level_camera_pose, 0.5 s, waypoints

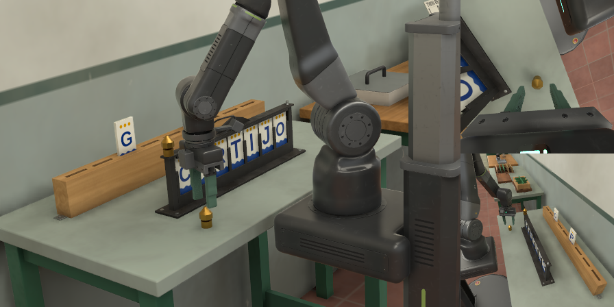R -97 604 1523, 0 100 0, 51 0 -86, 52. Base. Camera 671, -2 32 95, 100 7 0
R476651631500600500551500414052 B500500500

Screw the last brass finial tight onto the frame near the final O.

R476661631
